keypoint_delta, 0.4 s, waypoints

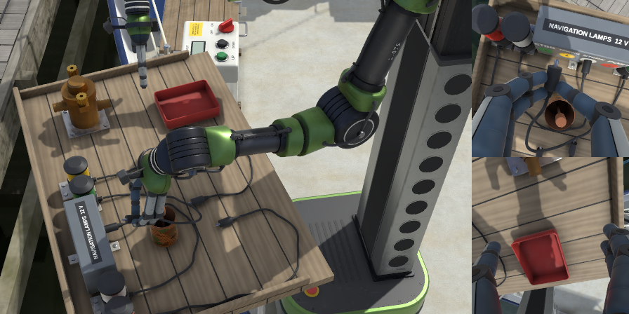R -241 1103 1297, -5 100 -6, -17 5 98, 126, tips 0 -75 146, 12 74 147, -12 74 147. L -198 1095 811, -34 90 -26, -50 5 86, 9, tips 0 15 144, 12 -12 147, -12 -10 146. Base. Camera 1241, 0 75 66, 100 0 0

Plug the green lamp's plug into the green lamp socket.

R500500500 L456551448563521524554521539t500476487i500521490m500519490 B500500500
